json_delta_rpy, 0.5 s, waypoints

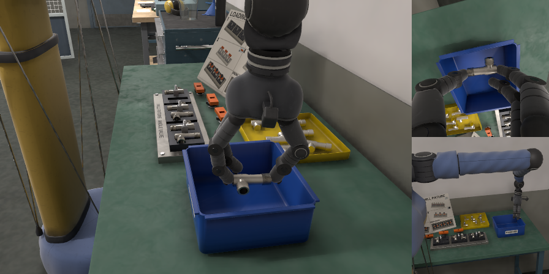R 577 -782 136, -2 6 -100, -99 13 3, 51, tips 0 -37 176, 15 42 178, -15 29 177. Base. Camera 485 -1256 456, 2 88 -47, 100 -2 0

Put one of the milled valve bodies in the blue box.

{"arm": {"position": {"x": -5.1, "y": -1.0, "z": -64.6}, "rotation": {"roll": -0.4, "pitch": 0.2, "yaw": -0.8}, "grip": 0.23, "thumb": {"thumb_x": 0.0, "thumb_y": 8.0, "thumb_z": -1.0}, "index": {"index_x": 0.0, "index_y": -16.0, "index_z": -3.0}, "middle": {"middle_x": 0.0, "middle_y": -0.2, "middle_z": 0.0}}, "base": {"forward": 0.0, "left": 0.1, "turn_left": 0.0}}
